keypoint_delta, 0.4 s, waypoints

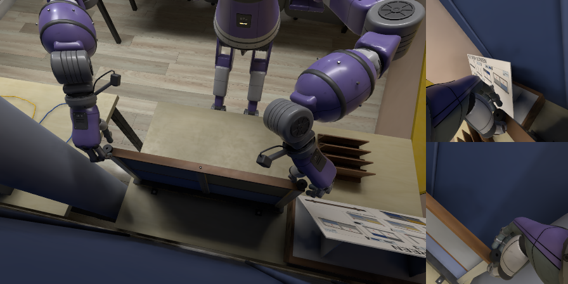R -311 587 260, -1 100 0, -5 0 -100, 28, tips 15 25 124, 24 68 125, 6 69 126, -10 40 65. L 199 587 151, -1 100 0, -83 -1 56, 29, tips 15 -25 125, 24 -69 126, 6 -69 125, -10 -41 64. Base. Camera 1657, -4 91 42, 100 4 0

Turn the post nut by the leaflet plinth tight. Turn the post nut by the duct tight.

R498500499479500500523499498t500500500i500500500m500500500r500500500 L498501500497500475505500528t500500499m500501500r500500502 B500500500
